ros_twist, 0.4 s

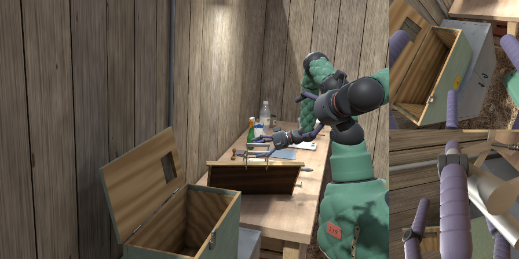R 91 -678 1194, 77 -55 -32, -53 -27 -80, 79. L 439 73 1526, -15 -89 -43, -99 14 5, 102. Camera 1268 1025 1800, -44 -86 -25, -90 44 3

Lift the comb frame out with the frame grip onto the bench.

right_twist: {linear: {x: 0.064, y: 0.160, z: -0.149}, angular: {x: -0.57, y: 0.24, z: -0.01}}
right_gripper: {position: 0.041}
left_twist: {linear: {x: -0.001, y: 0.000, z: 0.000}, angular: {x: 0.00, y: 0.00, z: 0.00}}
left_gripper: {position: 0.102}
